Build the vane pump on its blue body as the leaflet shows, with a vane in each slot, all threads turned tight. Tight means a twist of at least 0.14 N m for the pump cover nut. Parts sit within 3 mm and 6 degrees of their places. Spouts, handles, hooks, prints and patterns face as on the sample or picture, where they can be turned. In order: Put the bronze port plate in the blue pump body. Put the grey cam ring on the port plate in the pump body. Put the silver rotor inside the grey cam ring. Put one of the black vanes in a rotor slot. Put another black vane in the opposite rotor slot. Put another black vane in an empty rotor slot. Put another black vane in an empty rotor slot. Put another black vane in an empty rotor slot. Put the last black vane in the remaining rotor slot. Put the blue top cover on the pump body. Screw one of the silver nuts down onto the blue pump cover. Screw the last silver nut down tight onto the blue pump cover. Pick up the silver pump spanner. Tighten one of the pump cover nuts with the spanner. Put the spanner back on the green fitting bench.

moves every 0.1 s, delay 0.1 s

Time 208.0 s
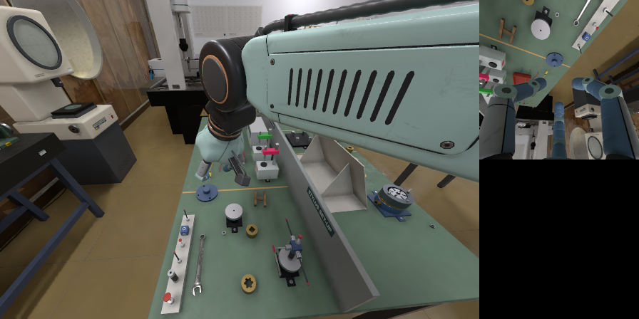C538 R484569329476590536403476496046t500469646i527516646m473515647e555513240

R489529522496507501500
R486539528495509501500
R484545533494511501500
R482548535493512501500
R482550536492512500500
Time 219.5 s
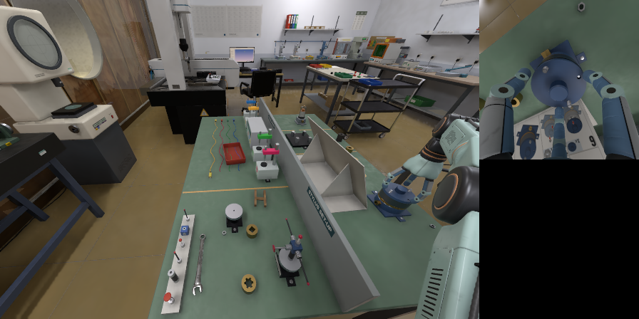C538 R658620352499600499417499445123t500428650i559534651m441534651e600554288

R500499500i509505497
Rt500496499
Rt500498500
Rt500498500
R500497500t500511500i491495500m510495500
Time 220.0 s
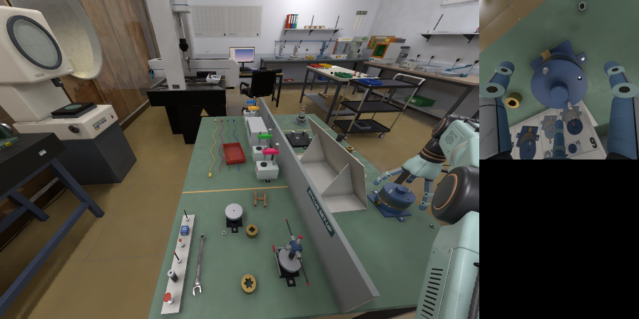C538 R658620352499600499417499445142t500417647i571541647m430541646e600554288

R500492500t500513500i489494500m511494500
R500485498500500499500m510494500
R499475494501502498500t500507499i492495499m509494499
R499471487505505496500t500506500i491495500m510494500
R498476476509508493500t500506500i491494500m510494500
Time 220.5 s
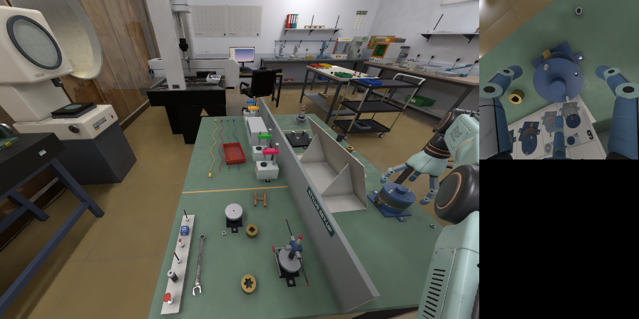C538 R658611350502600501416502446116t500432647i557533647m444532646e596547284

R497486466512512490500t500506500i490494500m511494500
R496498460515515489500t500507500i490494500m511494500
R496506458515515489500t500508500i490495500m511494499
R496510461513513491500t500509500i490494499m511494495
R497510470511510494500t500509500i490494494m510494491
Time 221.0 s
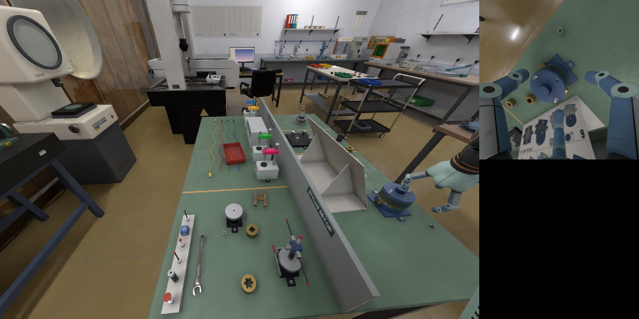C538 R657607332523595523409529472085t500443647i543525647m460523646e576523263

R499507481507507496500t500509500i490494490m511493488
R500504490504504498500t500509499i489494488m510494491
R500502496t500512493i490494491m509495495
Rt500512489i490495495m507496498
Rt500512488i492496498
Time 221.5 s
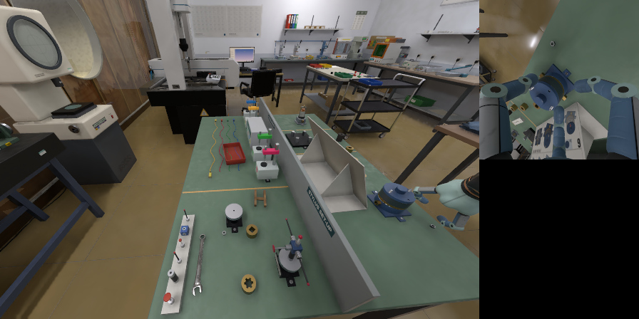C538 R657610324530591530408536484049t500460643i526515634m476514633e572520258

Rt500511492
Rt500508496
Rt500506499 B500496500
Rt500505500 B500489500
Rt500497501i494496497m507496497 B501481500
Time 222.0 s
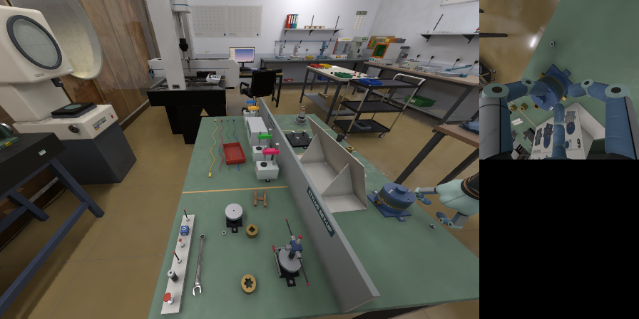C538 R657610324530591529408536483032t500474633i520512632m480512633e573520258

Rt500502500i500500501m501500500 B501474500
Ri501500501 B501470500
B501469500
B501470500
B501473500
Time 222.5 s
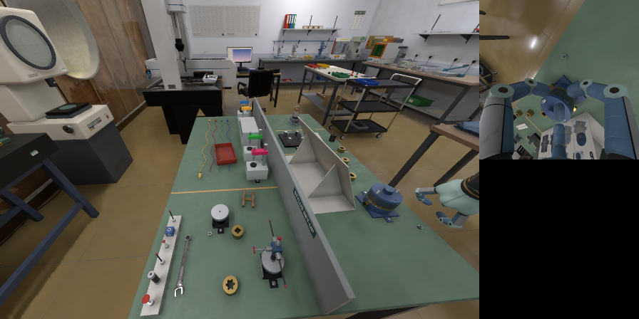C538 R657610325530591529408536483029t500477633i519511633m481511632e573520258

Rm499500500 B501478500
B500484500
B500491500
hold
hold
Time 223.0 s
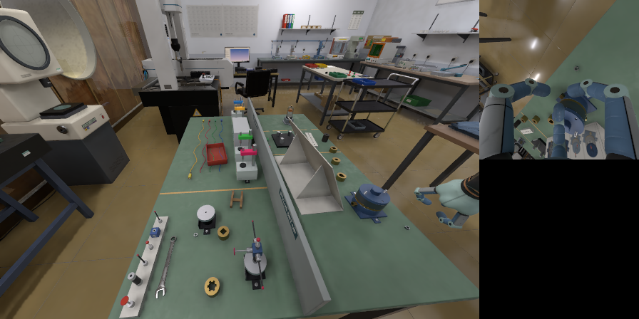C538 R656610325530591530408536483030t500477633i519511633m480511632e571520258

hold
hold
hold
hold
hold
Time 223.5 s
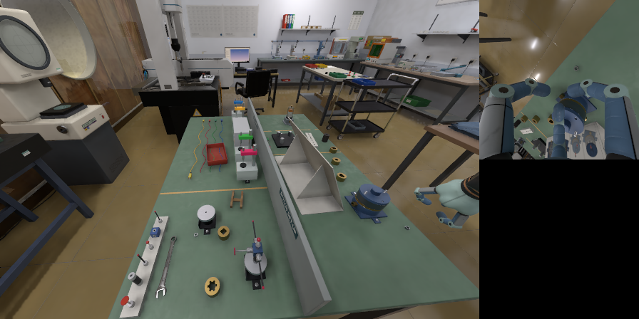C538 R657610324530591529408536483030t500477633i519511633m480511632e572520258

R500504500499501502500
R501510501497501504500
R501519502494502507500
R502527503492504510500
R503535504490505512500
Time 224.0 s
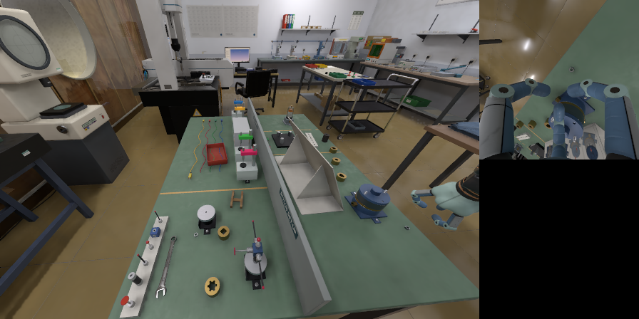C538 R657618325521595521404525484030t500477633i519511633m480511632e578524264

R503540505488505514500
R502538504488505513500
R502532503490505511500
R501521502494503507500
R500513501496502504500
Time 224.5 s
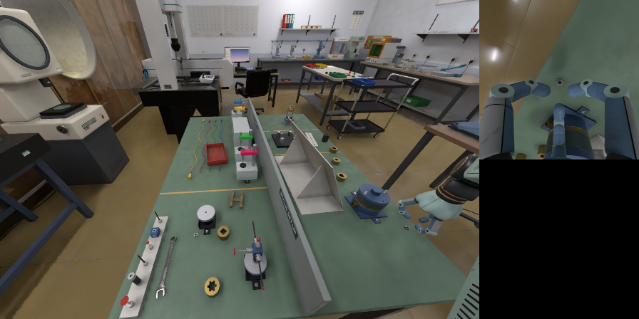C538 R657636326501600501400501491030t500477633i519511633m480511632e593538276

R500505501498501502500
hold
hold
R500500499
hold
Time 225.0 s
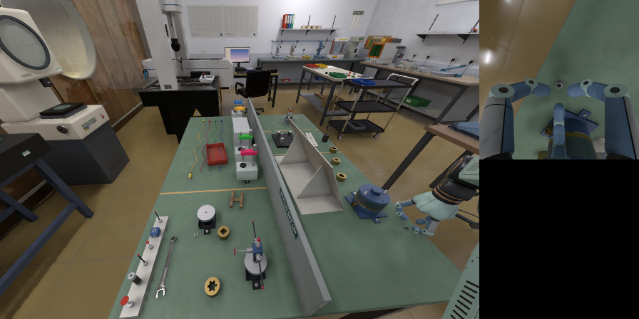C538 R657637326499600500400499491030t500477633i519511633m480511632e594539277

hold
R500506500
R500512500
R500516500
R500515500
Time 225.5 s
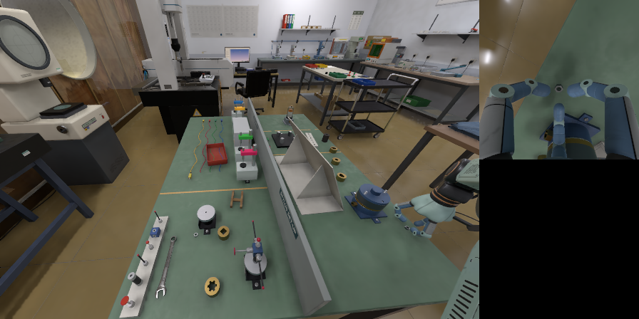C538 R657642326499600500400499491030t500477633i519511633m480511632e595541278

R500512500
R500508500
hold
hold
Rt500505500i496498500m504498500
hold
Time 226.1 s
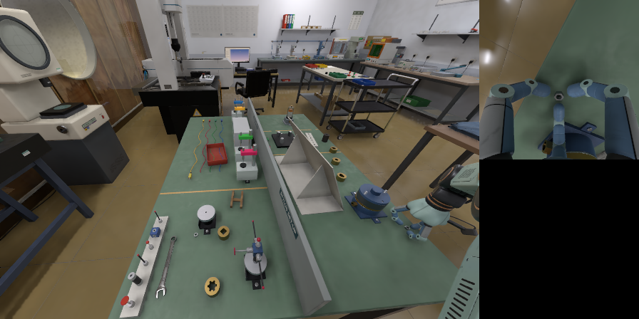C538 R657645326500600500400500491028t500478632i519511632m481511632e596542279

Ri496498500m504498500
Rt500503500i496498500m504498500
Rt500503500i496498500m504498500
Rt500503500i496498500m504498500
Rt500504500i496498500m504498500
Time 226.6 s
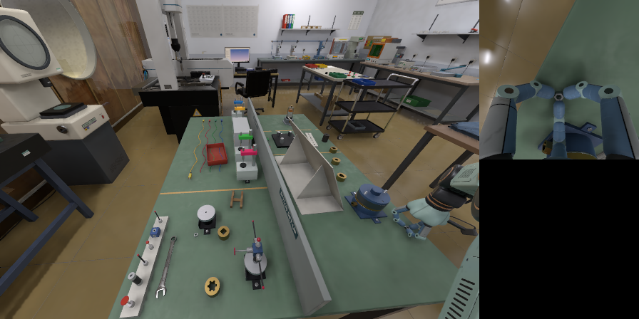C538 R657645326500600500400499491014t500484632i512507632m487508632e596542279

Rt500504500i496498500m504498500
Rt500504500i496498500m504498500
Rt500500499i499499499m501499499
Rt500501498i496497497m504498497
hold
Ri497498497
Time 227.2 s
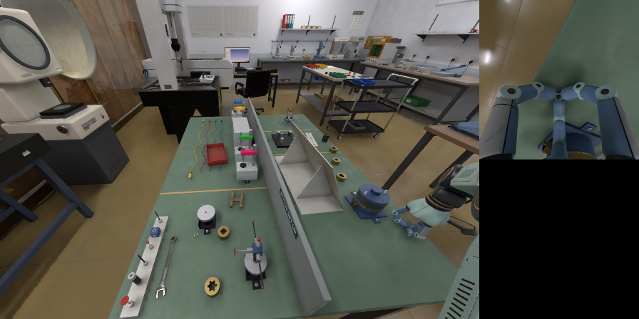C538 R657645326499600500400499491009t500486632i510506632m489506632e596542279

Rt500502499i497499498m503498498
hold
hold
R500498500
R500494500
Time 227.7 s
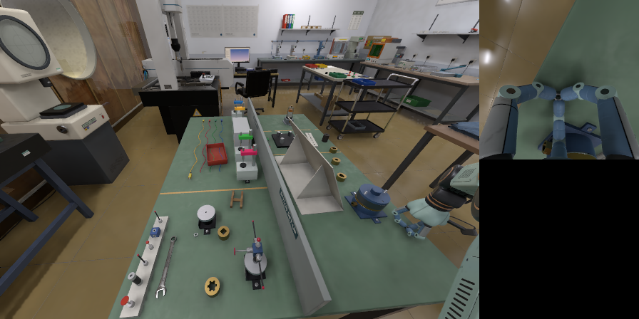C538 R657645326499600500400499491009t500486632i510506632m489506632e596542278

R500491500
R500489501
R499483502500499500500
R498474505500498500500
R495463512500496501500
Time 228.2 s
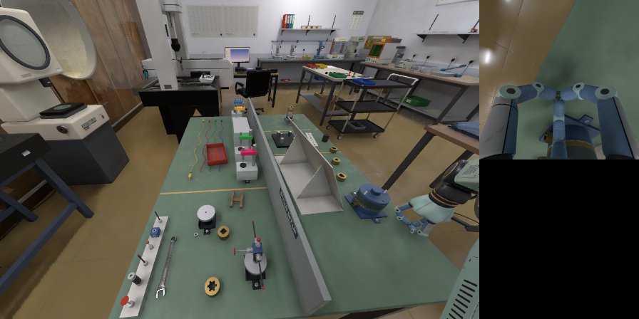C538 R657638327500600500400500490009t500486632i510506632m489506632e594539277

R492456521500493501500
R485458532501490500500
R479468539501488500500
R476481539500488500500
R478493533499490500500
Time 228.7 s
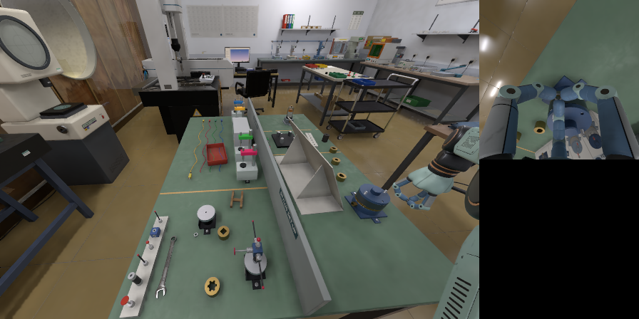C538 R650618343499600500403499474009t500486632i510506632m489506632e590540281

R483499523500492500500
R489501513500495500500
R495501505
hold
R500500500
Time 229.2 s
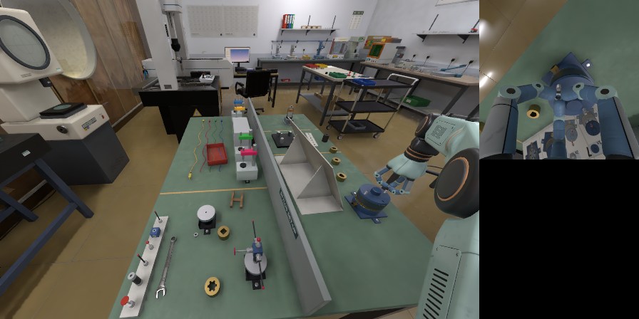C538 R643618351500600499407499464009t500486632i510506632m489506632e588542284

hold
R500500500
R500504500
R500507499
R499507499
R499506500
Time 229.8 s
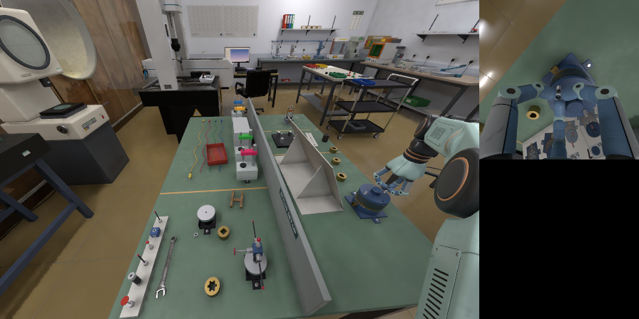C538 R643620351500600499407499464009t500486632i510506632m489506632e588542284

R500505500i498498499
R501503500
hold
R500501500
hold
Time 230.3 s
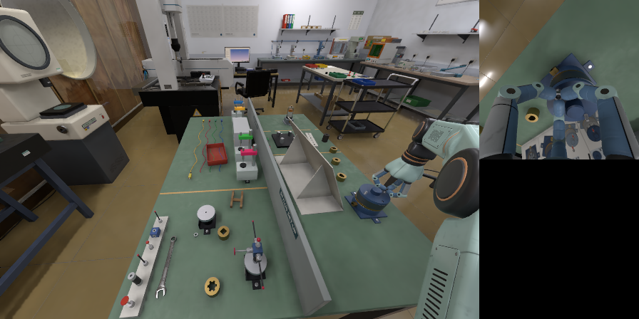C538 R643621351500600499407499464009t500486632i510505632m489506632e588543285

hold
R500501500
R500503500
R500503500
R500503500500502500500i497498498
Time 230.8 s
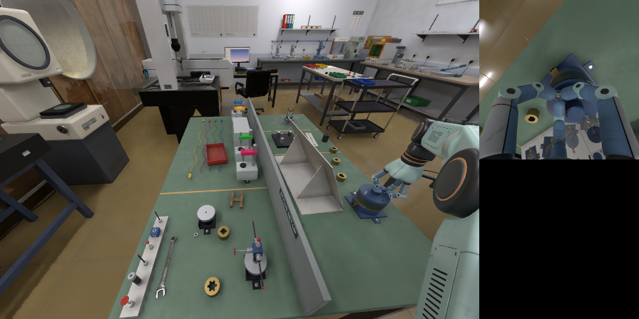C538 R643622351500600499407499464009t500487632i510505632m489506632e588543285

R500502500500512500500
R500501500500523500500
R500501500500528500500
R500501500500527500500i497499498
R500501499500517500500
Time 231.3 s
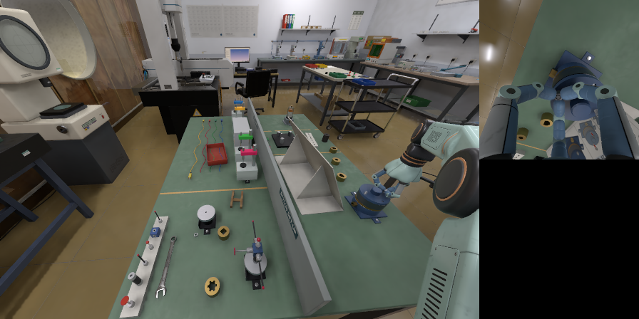C538 R643623351500600500400500502009t500487632i510505632m490506632e588543285

hold
hold
R506502501500492500500i498499499m502498499
R509503503500485500500t500501500i499500500m501499500
R504503510500489500500t500498501i500499500m499500500
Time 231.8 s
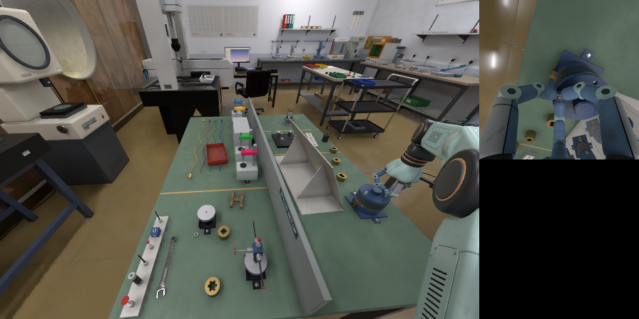C538 R644623352500600500400500497011t500488631i512508633m489507632e590544286

R497502515t500496501i501499499m498500500
R488501507t500497500
R483502494m498501500
R492501483i494498497
R504500478i499500499
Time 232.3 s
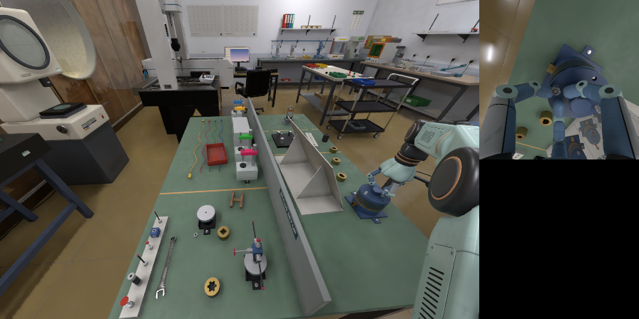C538 R640623351500600500400500493019t500478634i513507632m487508632e586541284

R514501484t500507498
R520500501t500505498
R515500516t500501499
R506500521t500499500m501492498
R491500515m503493497
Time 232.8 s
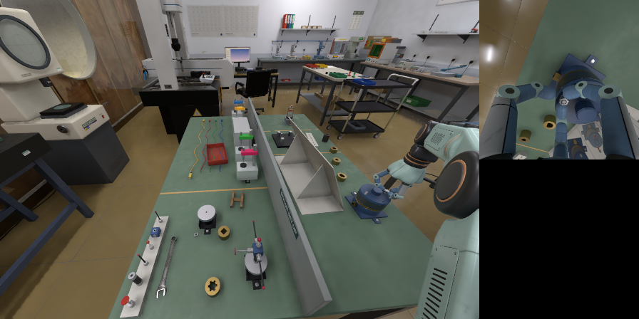C538 R646624353500600499400500493017t500485631i516507632m486509633e591546287

R479500506m501498499
R479500494i493504499
R488500484i491504498
R504500480i497501499
R515501483t500508497
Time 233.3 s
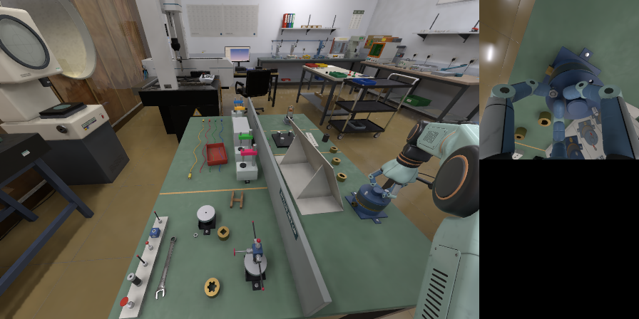C538 R641623349500600500400500493017t500480633i513508632m487507631e586540283

R519500501t500506497i501499500
R516501516t500501499m501498499
R505501521t500499500m500495499
R491500517t500499501m502493498
R480499506m500497500
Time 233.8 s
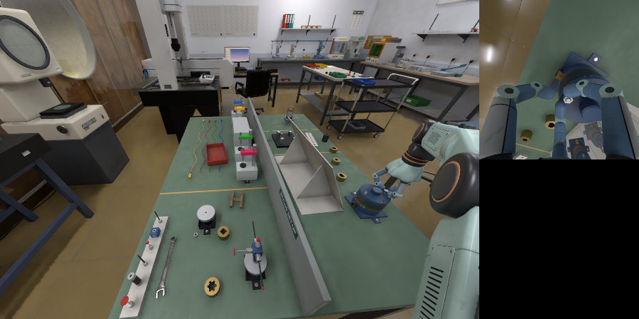C538 R644624354500600499400500493019t500484631i520504633m487510632e590546287

R478500494i494502499
R489500485i492503498m499499500
R504501478i496502499
R514501484t500507497i499501500
R520500500t500505497
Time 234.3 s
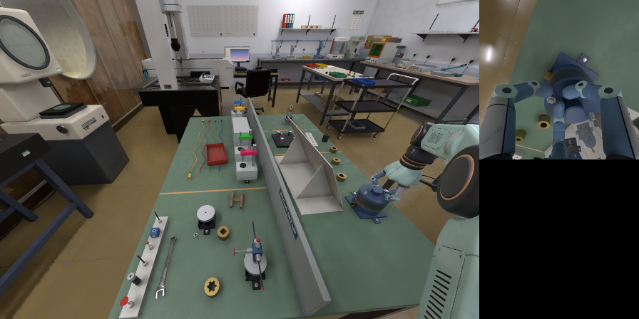C538 R643623348500600500400500493017t500484632i513508632m485510633e588540283

R515501515t500501499m501498499
R505501521m503494498
R491500516t500499501m503493497
R479500507m501498499
R479500494
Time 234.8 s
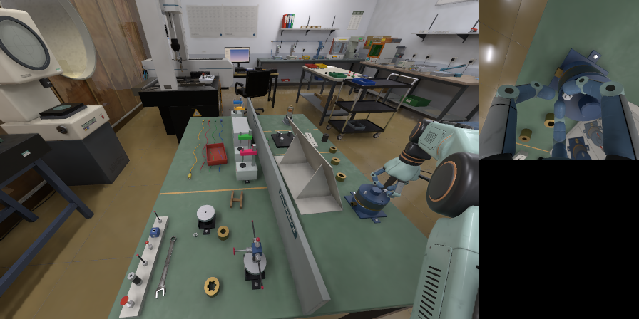C538 R642623354500600500400500493019t500484632i521503633m487508631e589545287

R488500483i491504497
R504501480i496501499
R515501483t500507497i499500500
R518500501t500506497
R517501516t500501499i501500500
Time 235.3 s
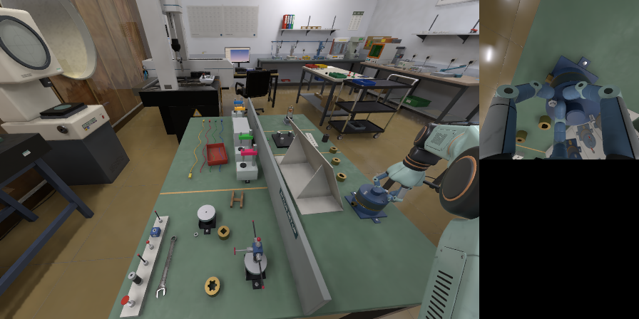C538 R644623349499600500400499493018t500484632i513507632m487515633e589542284

R505501521m501494499
R491500517t500499501m502493498
R480499505m500497500
R477500494i494502499m499499500
R488500485i492503498
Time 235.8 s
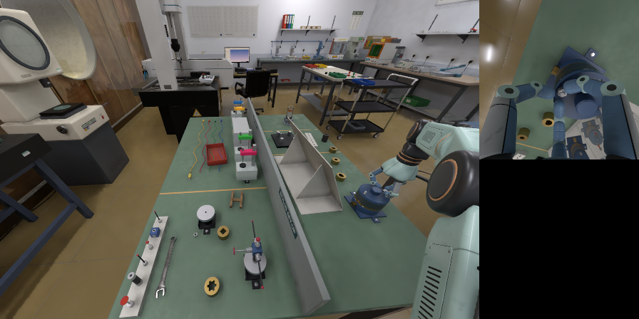C538 R640623353500600500400500493018t500482633i517507632m486507632e587543285

R503501478i496501499
R513501485t500507497i498501500
R516500501t500505497i500501500
R508501510t500501499
R498501509m502495498
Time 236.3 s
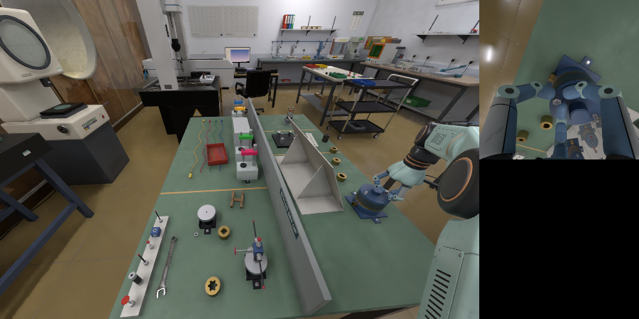C538 R644623350500600500400499493017t500485631i513508632m485512633e589543284

R495500505t500499501m502494498
hold
Rt500499501m500499500
Ri501500501m499501501
R501500500
R505500500i501501501
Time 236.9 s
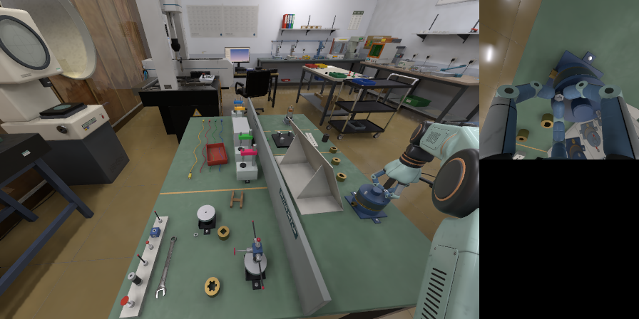C538 R643623351500600500400500493016t500484632i514508632m486508632e589543285

R508500502
R504500509
R497500514
R488500509i497499499
R482501501
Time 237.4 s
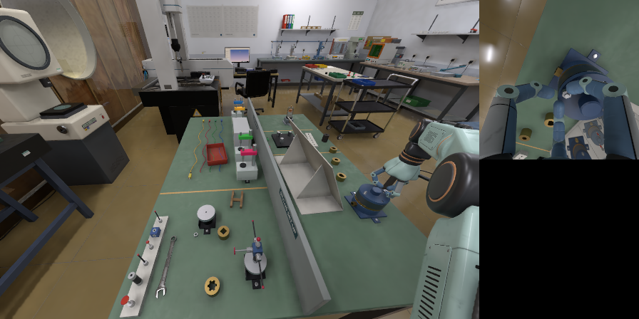C538 R643623355500600499400500493022t500484632i522507634m486508632e589546287

R484501492i491499497
R492500483i494500498
R503500479
R511501480i498502500
R516501494t500504497i498499499m503499499
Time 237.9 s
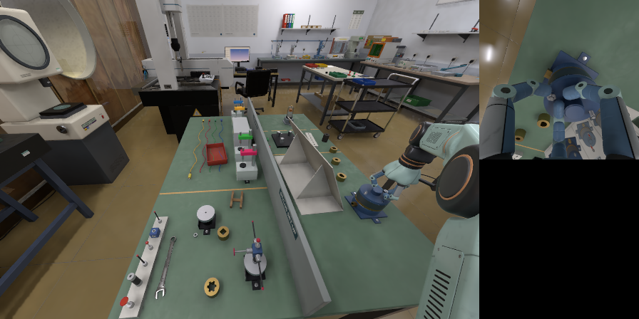C538 R642623348500600500400500493017t500482633i512508632m485508633e587540283

R518501507t500501500i502500501m500501500
R513501515
R506501519m499491499
R494501516m501491498
R482500510m501497500
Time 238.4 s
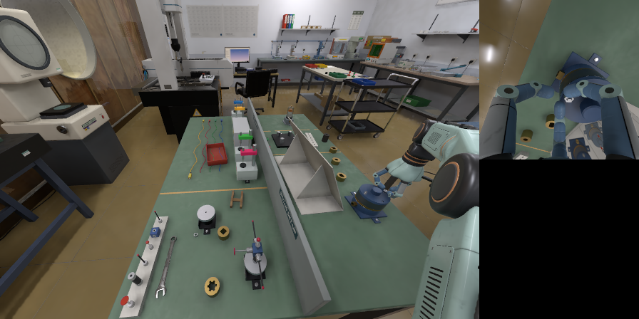C538 R645624354500600499400500493020t500483633i519505633m485508633e591547287

R478500500i496502499m501500500
R481500491i491508499
R492501484i492505498m500501500
R503501479i497502499
R511501482t500507497
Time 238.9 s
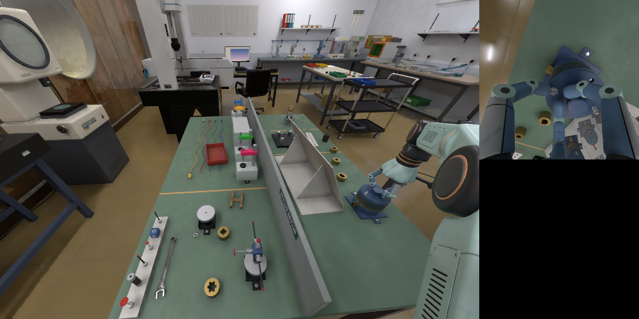C538 R640623349500600500400500493020t500479634i513509632m486508633e586540283

R516501494t500506498
R517501508t500502499i501499500
R514501516t500499500m501496499
R505501518m501492498
R493501516m502493498
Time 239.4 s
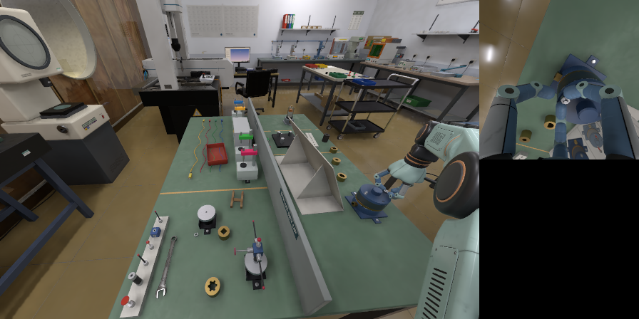C538 R646624353500600499400499493019t500483632i515508632m485510633e591546287

R482499509m501498499
R478500501i496501499
R482501492i491507499m500501500
R492501483i493504499
R503501479
